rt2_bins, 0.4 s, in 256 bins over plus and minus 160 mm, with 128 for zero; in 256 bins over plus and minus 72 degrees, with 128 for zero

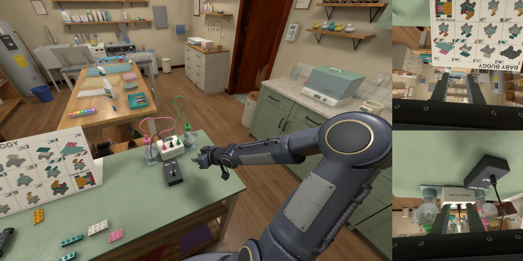R 500 -178 141, 67 36 -65, -46 89 1, 30. L 459 419 351, 83 -1 -56, 1 100 0, 30. Base. Camera 53 -26 691, 73 -24 -64, -32 -95 0

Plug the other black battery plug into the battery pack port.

0 130 117 134 128 128 124 185 128 128 128 128 128 128 185 128 128 128
